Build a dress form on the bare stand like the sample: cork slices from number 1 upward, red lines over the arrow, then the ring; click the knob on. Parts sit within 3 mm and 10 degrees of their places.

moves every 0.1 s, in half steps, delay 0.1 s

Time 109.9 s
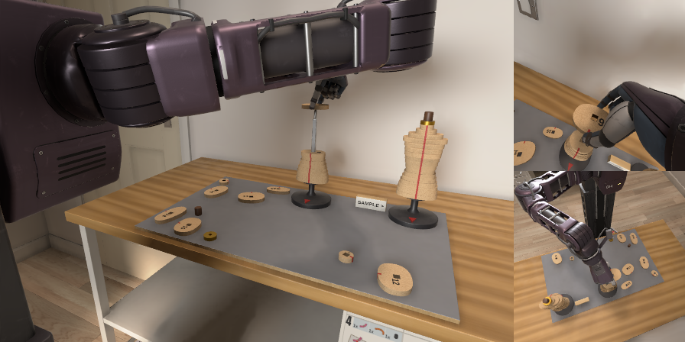C518 R538521453467593518548500588029t513509604i513565605m505537553r491536547l482535543e542489357

R499528498
R497528500
R497530500
R496538498e502508496
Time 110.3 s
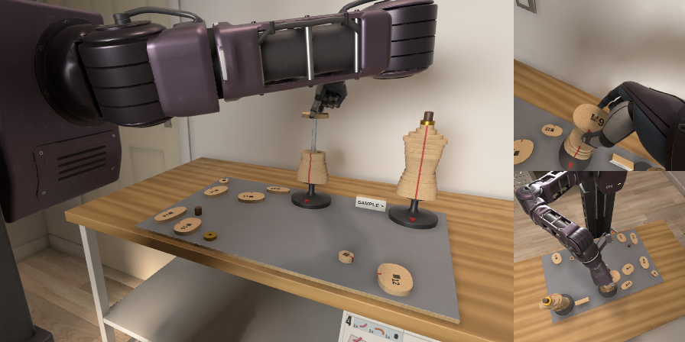C518 R538528453467593518548500588029t513509604i513565605m505537553r491536547l482535543e543492357

R496548498
R497560500
R497570500
R497568500
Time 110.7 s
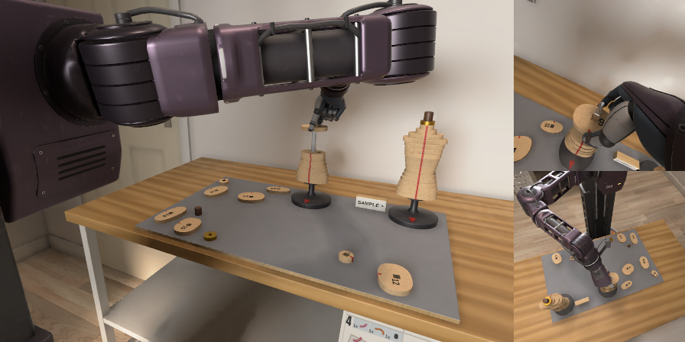C518 R538536453467593518548500588029t513509604i513565605m505537553r491536547l482535543e543494357

R497558500t502511499i501489498
R497540500t500504500i500496500
R496524498t500499500i500501500
R496512498t500497500i500503500
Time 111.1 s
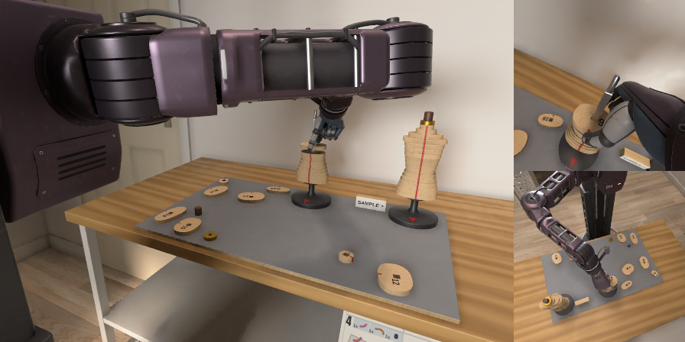C518 R538548453467593517548501588031t513509604i513566606m505537553r491536547l482535543e543499358

Rt500495500i500505500
Rt500491500i500511500m500499504r500499503l501498502
Rt500495500i500508500m500499506l500499502
Rt500498500m500499507r500499506l500499505
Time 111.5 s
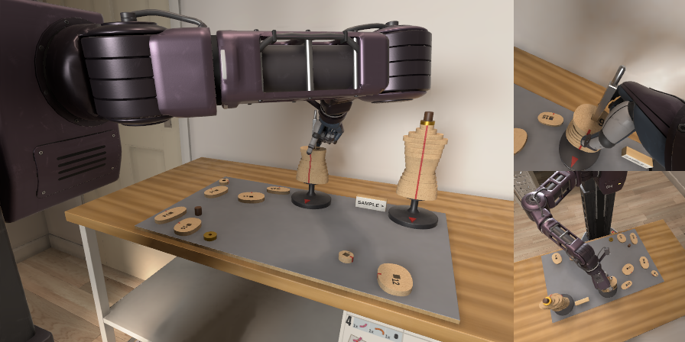C518 R538549453467593518548500588042t513502605i513575606m505537555r491535548l482534544e543499358

R503494495t500501500m500500505r500499503l500499504
R514484488502498499500m500500503r500500502l500500503
R524470472500488497500m500501502r500500502
R532456455498474494500l501500501
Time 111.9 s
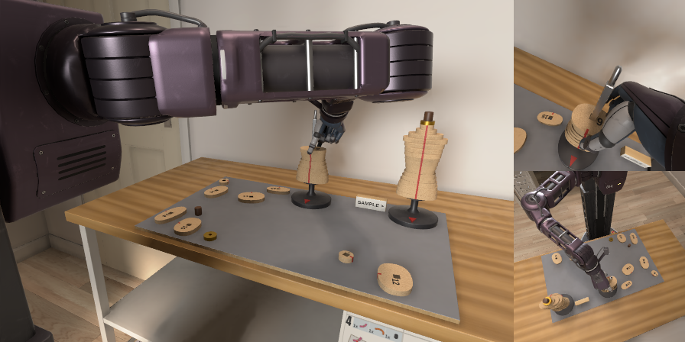C518 R539548452467593518547500588042t513501605i513577606m505536561r491534552l481533548e543499357

R528450440495460491500m500500501
R514450433497446490500r500500502
R492460434498436488500l500500501
R474470435500428487500e502494472
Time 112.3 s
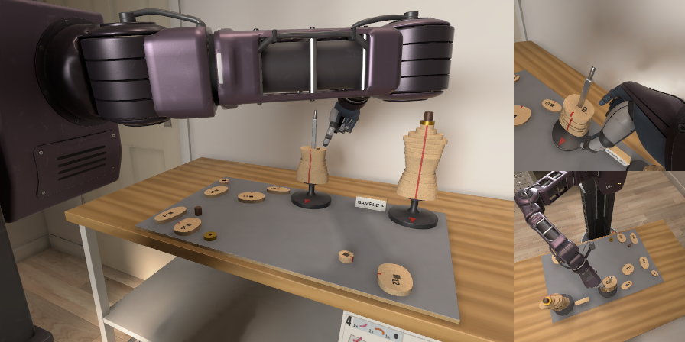C518 R544539440469595507521500598042t513502605i513577606m505536562r491534555l482533549e545498347

R455484441498422486500
R439498449500420487500
R424510459501418489500t500491500i500509500
R415520464504418492500
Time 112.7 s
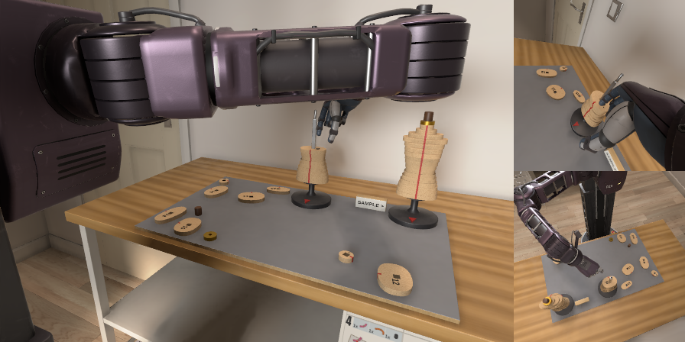C518 R536537429478597494471500596043t513501605i513577606m505536562r491534555l482533550e545498345

R407526471504418492500
R402532473503420495500e496508529
R397534477503418495500e495508538
R400536480505420496500e495510546
